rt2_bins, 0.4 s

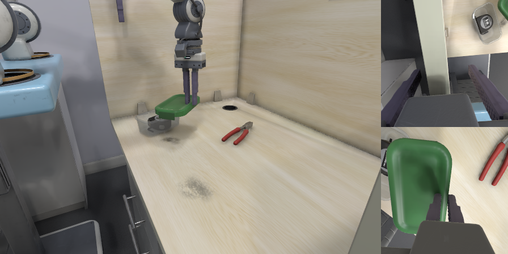R 700 -109 130, 0 0 -100, 68 -73 0, 11. L 574 205 363, 0 0 -100, 0 -100 0, 80. Camera 419 -706 340, 38 83 -41, 90 -43 -2

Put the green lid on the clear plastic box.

0 127 129 127 127 128 105 254 128 128 128 128 128 128 0
